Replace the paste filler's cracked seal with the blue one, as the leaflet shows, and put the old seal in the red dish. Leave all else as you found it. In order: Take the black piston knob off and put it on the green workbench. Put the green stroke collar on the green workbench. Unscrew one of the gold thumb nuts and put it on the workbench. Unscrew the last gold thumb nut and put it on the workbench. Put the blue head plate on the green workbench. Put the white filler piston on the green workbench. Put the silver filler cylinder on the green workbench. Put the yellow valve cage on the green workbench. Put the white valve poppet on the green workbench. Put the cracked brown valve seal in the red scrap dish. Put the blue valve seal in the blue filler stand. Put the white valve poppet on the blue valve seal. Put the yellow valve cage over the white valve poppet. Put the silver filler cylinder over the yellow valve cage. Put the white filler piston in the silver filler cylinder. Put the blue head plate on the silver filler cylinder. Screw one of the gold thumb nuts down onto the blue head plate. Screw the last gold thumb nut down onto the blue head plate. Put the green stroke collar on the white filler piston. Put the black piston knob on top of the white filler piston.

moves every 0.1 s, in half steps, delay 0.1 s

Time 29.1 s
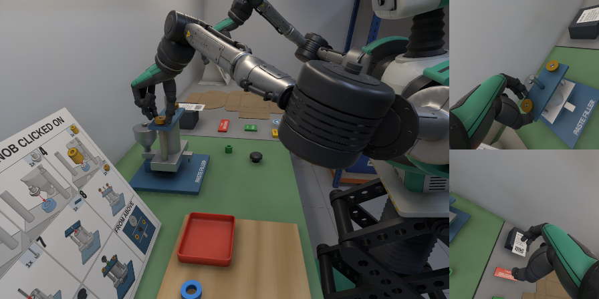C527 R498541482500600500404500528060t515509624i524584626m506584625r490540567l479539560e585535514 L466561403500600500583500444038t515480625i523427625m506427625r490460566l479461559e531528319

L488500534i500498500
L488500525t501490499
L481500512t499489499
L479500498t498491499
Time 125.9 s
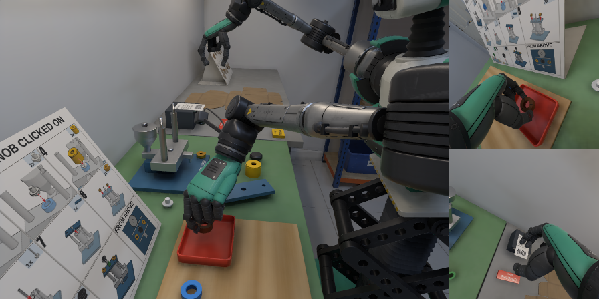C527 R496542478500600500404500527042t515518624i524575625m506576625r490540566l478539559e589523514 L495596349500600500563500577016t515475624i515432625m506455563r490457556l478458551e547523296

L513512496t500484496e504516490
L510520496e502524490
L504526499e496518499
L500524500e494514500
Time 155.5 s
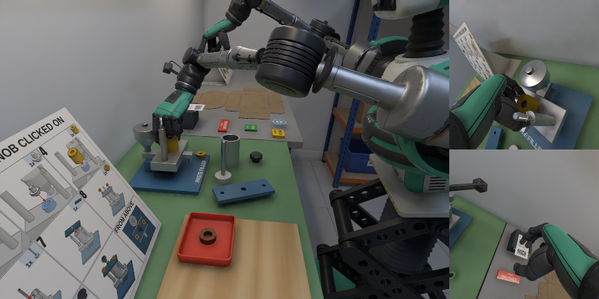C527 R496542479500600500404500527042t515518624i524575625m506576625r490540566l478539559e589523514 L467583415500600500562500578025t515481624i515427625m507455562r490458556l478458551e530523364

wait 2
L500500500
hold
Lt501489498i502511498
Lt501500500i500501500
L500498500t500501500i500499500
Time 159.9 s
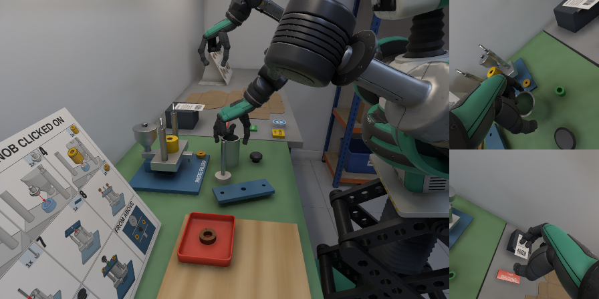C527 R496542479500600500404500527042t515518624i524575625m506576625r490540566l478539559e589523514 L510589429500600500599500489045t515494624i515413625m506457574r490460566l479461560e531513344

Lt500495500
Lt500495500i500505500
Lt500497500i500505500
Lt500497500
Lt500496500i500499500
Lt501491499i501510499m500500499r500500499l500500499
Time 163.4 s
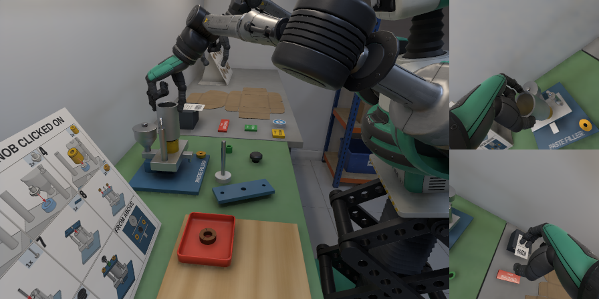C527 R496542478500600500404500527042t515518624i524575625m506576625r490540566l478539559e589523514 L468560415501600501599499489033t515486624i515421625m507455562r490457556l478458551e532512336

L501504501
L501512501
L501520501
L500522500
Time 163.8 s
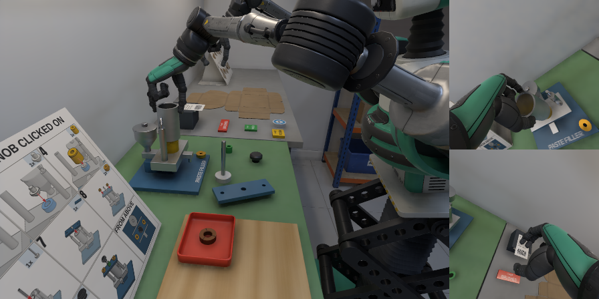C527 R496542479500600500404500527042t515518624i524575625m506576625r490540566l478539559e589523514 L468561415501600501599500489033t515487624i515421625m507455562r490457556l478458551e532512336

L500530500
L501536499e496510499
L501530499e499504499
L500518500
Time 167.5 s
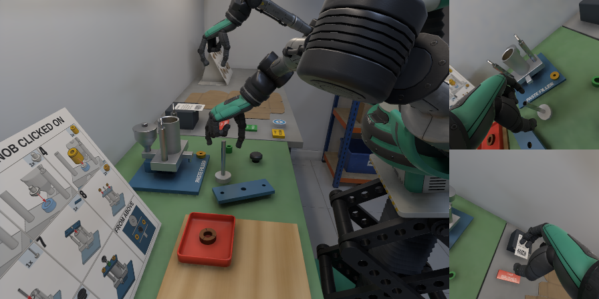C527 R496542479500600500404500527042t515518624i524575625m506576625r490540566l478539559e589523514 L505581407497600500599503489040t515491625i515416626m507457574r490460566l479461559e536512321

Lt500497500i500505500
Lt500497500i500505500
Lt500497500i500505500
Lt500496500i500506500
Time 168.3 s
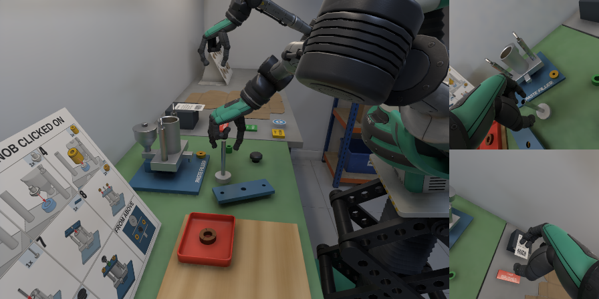C527 R496542479500600500404500527042t515518624i524575625m506576625r490540566l478539559e589523514 L505582407497600500599503489026t515483625i515428626m507457574r490460566l479461559e536512321

Lt500495500i500506500
Lt500495500i500506500
Lt500495500i501506500
Lt500495500i501507500
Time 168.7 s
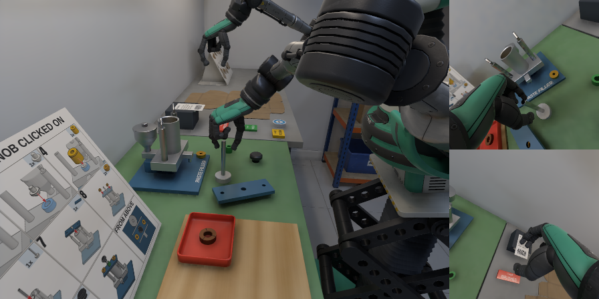C527 R496542479500600500404500527042t515518624i524575625m506576625r490540566l478539559e589523514 L505582407497600500599503489016t515477625i515436626m507457574r490460566l479461559e536512321

Lt500495500i501507500
Lt500494500
Lt500494500
Lt500494500
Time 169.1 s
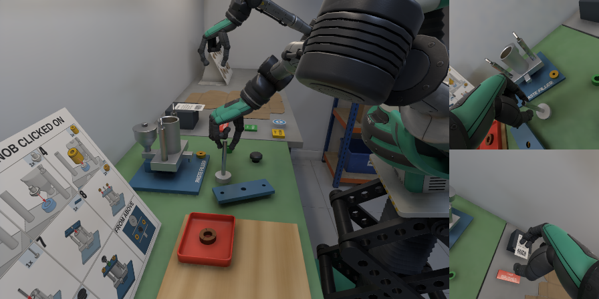C527 R496542479500600500404500527042t515518624i524575625m506576625r490540566l478539559e589523514 L505582407497600500599503489007t515472625i516443626m507457574r490460566l479461559e536512321

Lt500494500
Lt500496500
Lt500496499i501507498
L501498501t501493497i502512496m500500497r500500497l500499498
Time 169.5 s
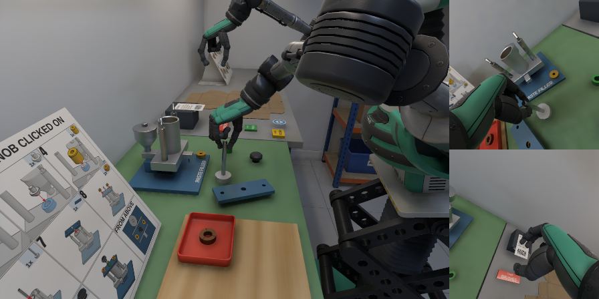C527 R496542479500600500404500527042t515518624i524575625m506576625r490540566l478539559e589523514 L505582407497600500599503489002t515467625i516442626m507457574r490460566l479461559e536512321

L501490501t501491496i502514495l501500497
L500482500t501488497i502513496m500500497r500500497
L499476499t501488496m500500497r500500497l501499497
L500474500t501487497m500500497r500500497l501500498
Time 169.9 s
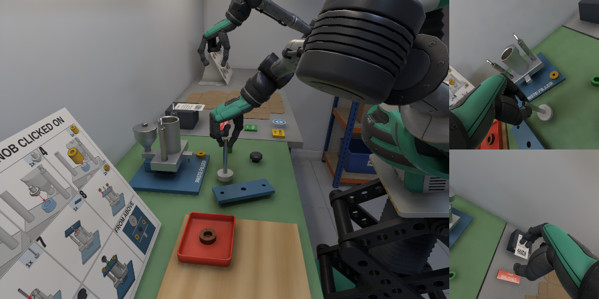C527 R496542479500600500404500527042t515518624i524575625m506576625r490540566l478539559e589523514 L505581407497600500599503489001t515467624i516446626m507457571r490460563l479461557e536512320

L501482499t501487496i502513495m500500497l500500498
Lm500500497r500500497l500500498
Lt501488497i502512496m500500497l500500498
Lt501489497i502511496m500500497r500499497l500499498
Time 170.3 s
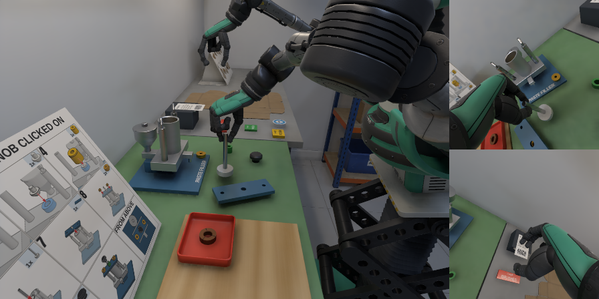C527 R496542479500600500404500527042t515518624i524575625m506576625r490540566l478539559e589523514 L505577407497600500599503489001t515467624i516445626m507457568r490460560l479461554e537511320

L501496501m500500497l500499498
L500484500t502490497i502510496m500499498r500499498
L497466500t501492498i501508497r500499499l500499499
L493440501t501493498r500498500l500499500e514476495
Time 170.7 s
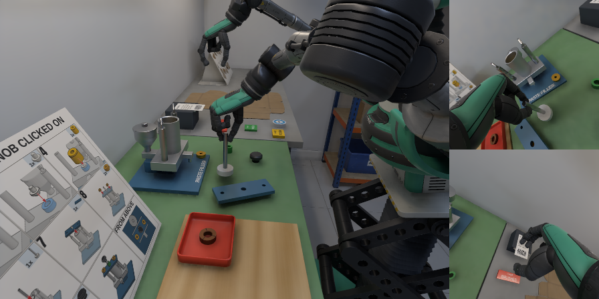C527 R496542479500600500404500527042t515518624i524575625m506576625r490540566l478539559e589523514 L505575407497600500599503489001t515467625i516445626m507456564r490459557l478459552e537510319

L486418503t501490497i501510497e517470498
L474408505t501488496i502512495r500499499e514474503
L460408508t501487496i502513495m500499499e510478507
L446412510501500501500t501488496l500500499e505482517
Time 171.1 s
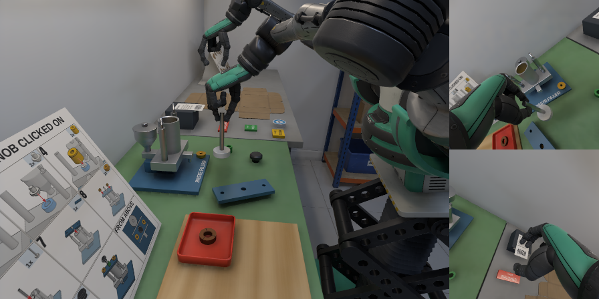C527 R497542478500600500404500527042t515518624i524575625m506576625r490540566l478539559e589523514 L501558408497600500599503489001t515467624i516445626m507456564r490457557l478459552e540505320

L436418514e499484525
L428428514500500503500e494490534
L420436515501500504500e492492541
L420444515e489496546
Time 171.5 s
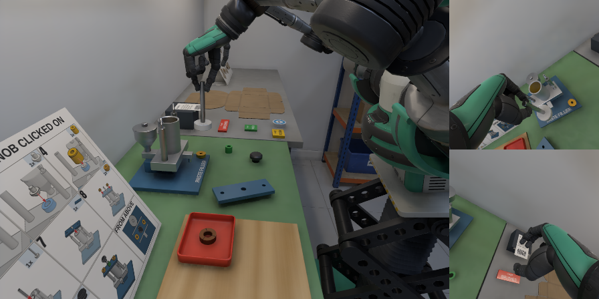C527 R496542478500600500404500527042t515518624i524575625m506576625r490540566l478539559e589523514 L488543410496600501599504489002t515467624i516445626m507455563r490457556l478459551e540502325

L423446515e489498549
L438460513e491502542
L453484509501498504500e492504532
L469508505
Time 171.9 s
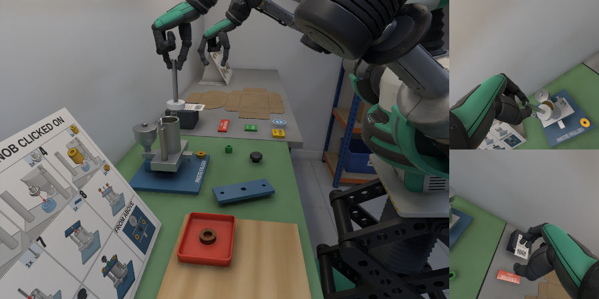C527 R496542479500600500404500527042t515518624i524575625m506576625r490540566l478539559e589523514 L472532414495600501599505489002t515467624i516446626m507455563r490457556l478459551e538502335

L480528502500500503500
L490534501
L497530500
L500516500
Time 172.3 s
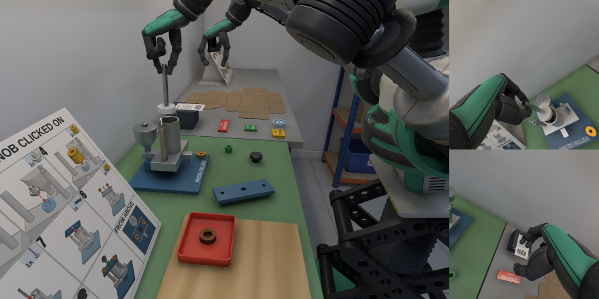C527 R496542478500600500404500527042t515518624i524575625m506576625r490540566l478539559e589523514 L467537415494600501599506489002t515467624i516445626m507455563r490457556l478459551e536505337

L503506500
hold
hold
L500506500500500497500
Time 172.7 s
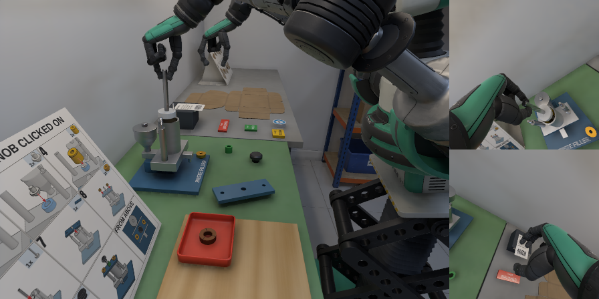C527 R496542479500600500404500527042t515518624i524575625m506576625r490540566l478539559e589523514 L467539415494600502599507489002t515467624i516445626m507455563r490457556l478459551e536505336

L500512500500500494500
L500518500
L500520500
L501530499
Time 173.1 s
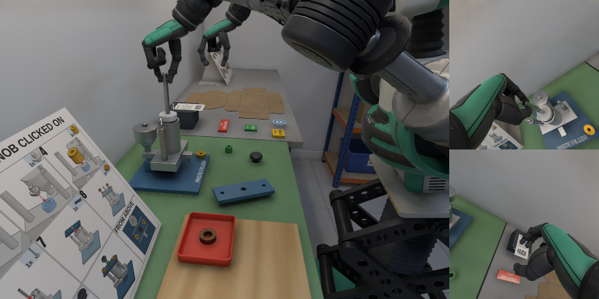C527 R496542479500600500404500527042t515518624i524575625m506576625r490540566l478539559e589523514 L467542415496600502599504489002t515467624i516446626m507455563r490457556l478459551e535506337

L501542499e496508493
L500548500
L500544500
L501534499t502487497i502512496
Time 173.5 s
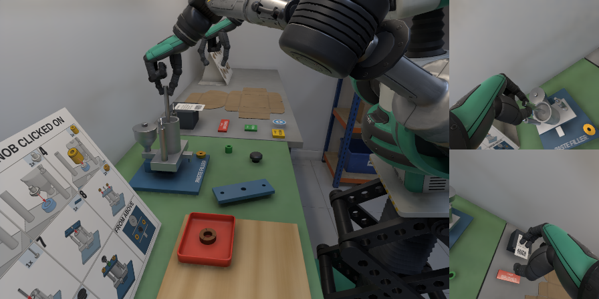C527 R496542478500600500404500527042t515518624i524575625m506576625r490540566l478539559e589523514 L467550415496600502599504489002t515467624i516446626m507455563r490457556l478459551e534508335

L501520499
hold
L500502500
L500502500t502491497i502510496
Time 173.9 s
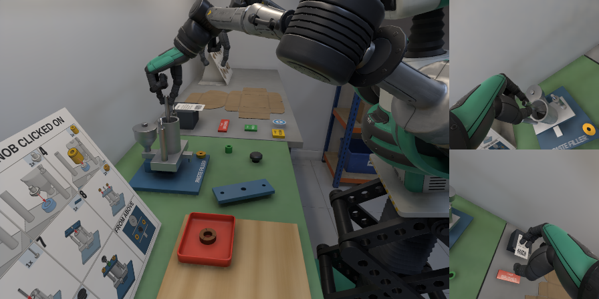C527 R496542478500600500404500527042t515518624i524575625m506576625r490540566l478539559e589523514 L467555415496600502599504489001t515467625i516445626m507455563r490457556l478459551e533510334

Lt502493498i502508498
Lt501495498i501505498m500500501l500500501
Lt500498500i500502500m500500501l500500501
L500500500t499500500i499500500m500500499l500500499
Lt500501500i500499500m500500499l500500499
L500498500t500501500i500498499
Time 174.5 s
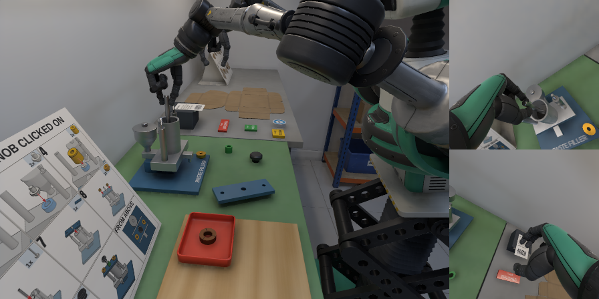C527 R496542479500600500404500527042t515518624i524575625m506576625r490540566l478539559e589523514 L467555415496600502599504489003t515468625i516444627m507455563r490457556l478459551e533510334

L500490500t500502500i500497500
L500478500t500505500i499493500m500500502r500501502l501500501
L501466499t500509500i499488500r500503503l501501503
L503460500t500507499i499490499m500501505r500502506l501502506
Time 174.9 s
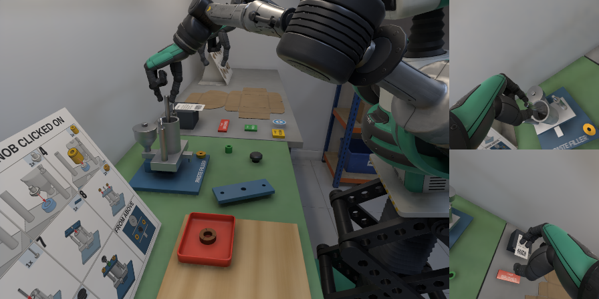C527 R496542479500600500404500527042t515518624i524575625m506576625r490540566l478539559e589523514 L467552415496600502599504489009t515471625i516439626m507455564r490458557l478459551e533510335

L501464501t500502499i499494499m500502508r500501504l500501504
L500474500m500501505r500500503e506488506
Lr500500502l500500502e506490503
L500496500m499500502r500500502
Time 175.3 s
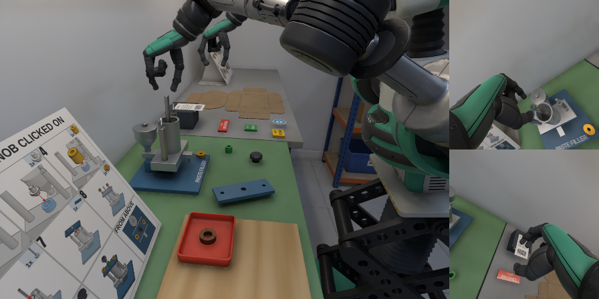C527 R496542479500600500404500527042t515518624i524575625m506576625r490540566l478539559e589523514 L467546415496600502599504489016t515475624i515431625m507456570r490460562l478460556e534507336

L500498500m499501503r500500502
Lr500500502l501500502
Lm500499501
Lt500504502i501495502m500499505
Lt500515503i502483503m499497521r500500501l500501501
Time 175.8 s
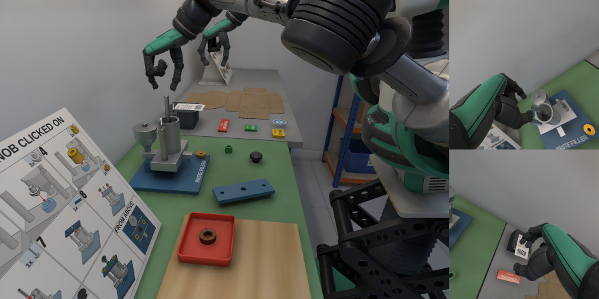C527 R496542479500600500404500527042t515518624i524575625m506576625r490540566l478539559e589523514 L467545415496600502599504489016t515475624i515431625m506457573r490460565l479460558e535507336

Lt500527501i504472501m498478544
Lt500531497i507471497m498445546
Lt500524496i506480496m500445531
Li505490497m502457509
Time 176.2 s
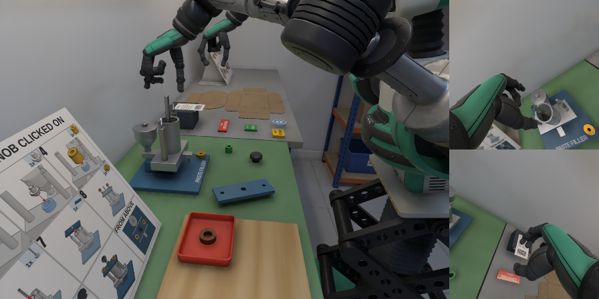C527 R496542479500600500404500527042t515518624i524575625m506576625r490540566l478539559e589523514 L467546415496600502599504489063t515499626i519404627m504437616r490460566l479461559e535507336

Lm502481500
hold
hold
hold
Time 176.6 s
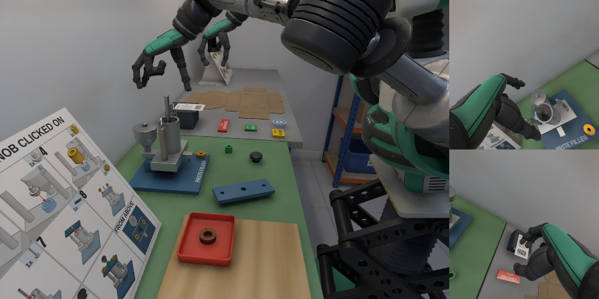C527 R496542479500600500404500527042t515518624i524575625m506576625r490540566l478539559e589523514 L467546415496600502599504489096t515512623i523397625m506394625r490460566l479461559e535507336

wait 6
L503484497t500491502i500503500m500505500
L507470496i500504500
L516472493500508500500i500503500m500505500
L524484488500516500500i501499499m500505500
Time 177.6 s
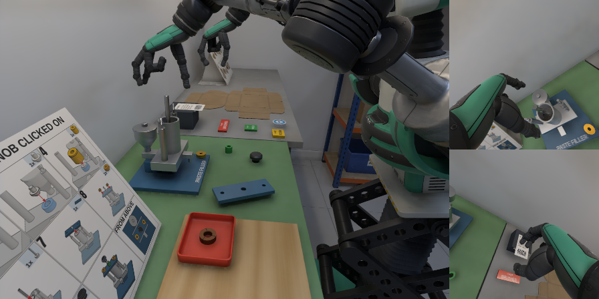C527 R496542479500600500404500527042t515518624i524575625m506576625r490540566l478539559e589523514 L468542414496600502599504489089t515505624i523404627m506398625r490460566l479461559e535506335

L536504479500524500500i501496498
L544518474500532500500
L552528470500536500500t500497500i500493498e514516428
L554532470499538499500t500493501i500496499m500503500r500500498l500499498
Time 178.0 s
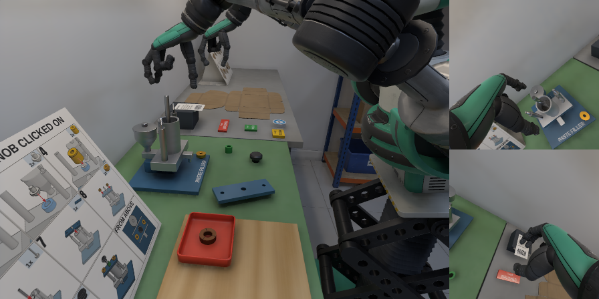C527 R496542479500600500404500527042t515518624i524575625m506576625r490540566l478539559e589523514 L475543411496600502596504473085t515504625i524405627m506402625r490460566l479461559e537507325

L557532470499538499500t500501500i500496498m500501500r500500501l500499500
L557534470499538499500l500500501
L556532471500536500500i500498498
L554534470500536500500i500497498
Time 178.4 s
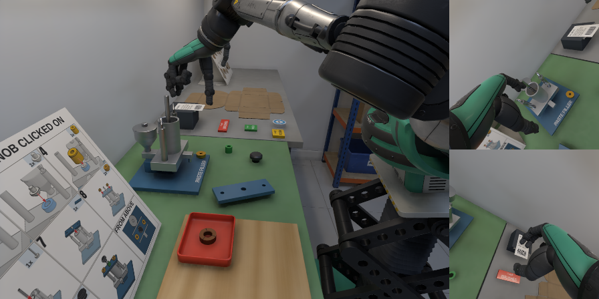C527 R496542479500600500404500527042t515518624i524575625m506576625r490540566l478539559e589523514 L487550404497600502585504447083t515502625i523404627m506403625r490460566l478461559e540513310

L554536470499538499500i500496498
L554534470499538499500e526530452
L551536473499536499500t500498500i501493498m500502500r500500499l501500499e528526457
L549538475499536499500t500493501i501495499m500504500r500500497l501499498
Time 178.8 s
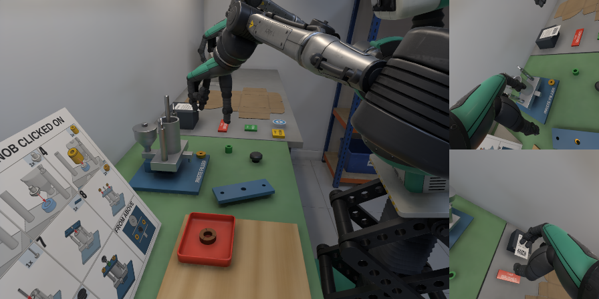C527 R496542478500600500404500527042t515518624i524575625m506576625r490540566l478539559e589523514 L499557398497600503567504426084t515504625i523405627m506403625r490460566l478461560e546520299

L544542477499538499500t501489501i500498499m500506500l501500497
L540546478499538499500t500502499i500495498m500498500r500500501l500500501
L536550479499536499500i500500499
L533556482499532499500i500501499l500500502
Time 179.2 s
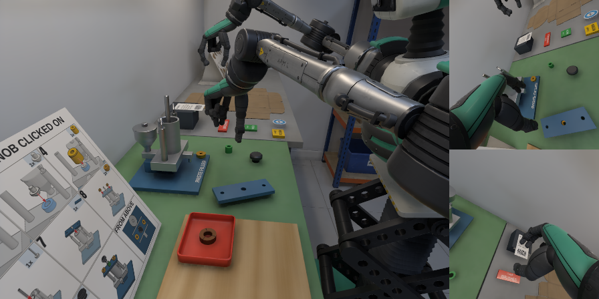C527 R496542478500600500404500527042t515518624i524575625m506576625r490540566l478539559e589523514 L509566393498600503544503410076t515496626i523402626m506407625r490460564l479461558e551527291

L533574482499518499500
L533592482
L526596486e516526485
L514590492e506518494
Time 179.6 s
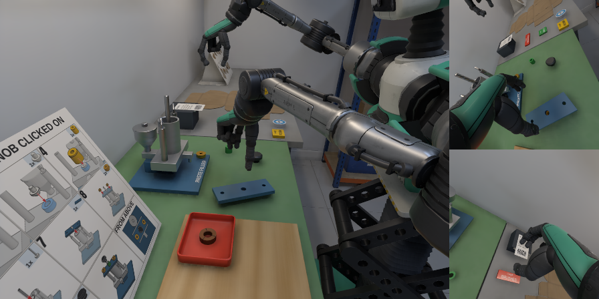C527 R496542479500600500404500527042t515518624i524575625m506576625r490540566l478539559e589523514 L516582389499600502530503405085t515503624i523403625m506403625r490460566l479461560e555534286

L506568497
L503546500
L501520499
L501506499
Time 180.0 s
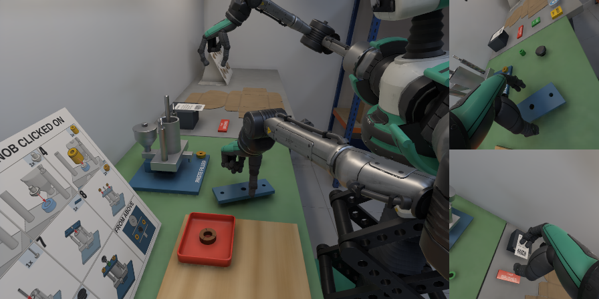C527 R496542479500600500404500527042t515518624i524575625m506576625r490540566l478539559e589523514 L518597388500600503530503405085t515503624i523403625m506403625r490460566l479461560e555537286

hold
hold
L500510500t500496500i500503500m500503500
L500520500t500490500i500509500m500509500
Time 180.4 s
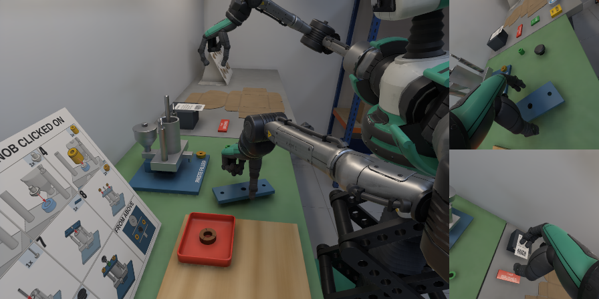C527 R496542478500600500404500527042t515518624i524575625m506576625r490540566l478539559e589523514 L518598388499600503530503405085t515503624i523403625m506403625r490460566l479461560e555538286

L499522499t500487500i500512500m500512500
L499520499t500487500i500512500m500512500
L500512500t500489500i500511500m500511500
Li500503500m500503500r500500499l500500499
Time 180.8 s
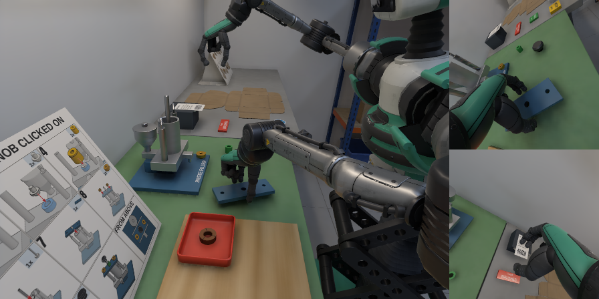C527 R496542478500600500404500527042t515518624i524575625m506576625r490540566l478539559e589523514 L518603388500600503530503405061t515491624i523415625m506414625r490460566l479461560e554539286

Lt500502500i500501500m500501500l500500499
Lt501494500i500503500m500503500
Lt501483498i500510499m500509498r500500498l500500498
Lt502472495i499515498m500514497r500500497l501500497
Lt502472494m500514496
